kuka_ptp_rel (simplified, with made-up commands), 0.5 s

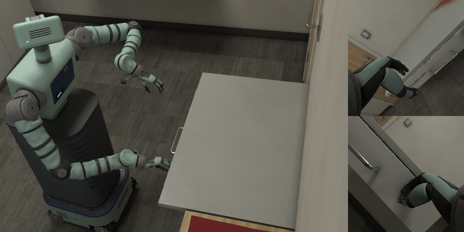R joints 33 21 -44 77 -36 -34 91, 599 -78 698, 59 14 -80, 77 19 61, 9, tips 12 28 104, 18 51 105, 4 48 104. L joints 46 65 -46 141 59 -111 116, 447 207 893, 20 3 -98, -97 -10 -20, 48, tips 13 -9 104, 18 -70 105, 4 -69 105. Torso joints 202. Base. Camera 1181 -1141 2320, -30 62 -73, 94 34 -10

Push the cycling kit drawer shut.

R: PTP_REL {A1 0.45, A2 -0.35, A3 0.13, A4 -0.91, A5 -0.31, A6 0.42, A7 0.14}
R: GRIP(21.2)
R: SET_middle({middle_x -0.1, middle_y 1.2, middle_z -0.2})
L: GRIP(48.3)
